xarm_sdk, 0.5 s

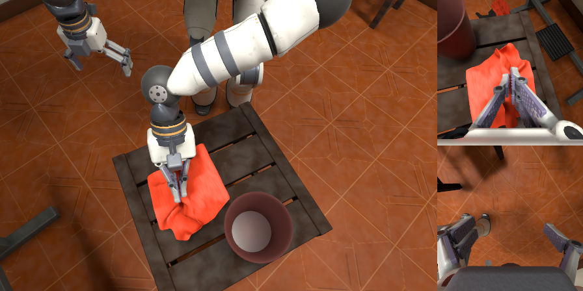R 257 -311 497, -4 0 -100, 0 -100 0, 120. L 573 -74 494, 52 7 -85, 27 -96 8, 2. Camera 714 10 1029, -42 -1 -91, -5 100 2
right.set_servo_cartesian([257.3, -310.7, 497.1, -179.8, 2.1, 0.1])
right.set_gripper_position(850)
left.set_servo_cartesian([573.0, -73.8, 493.8, 174.7, -31.2, 18.2])
left.set_gripper_position(13)

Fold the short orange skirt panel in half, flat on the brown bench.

right.set_servo_cartesian([257.3, -310.7, 497.0, -179.7, 2.1, 0.1])
left.set_servo_cartesian([574.1, -76.0, 484.5, 174.3, -31.8, 18.0])
left.set_gripper_position(30)
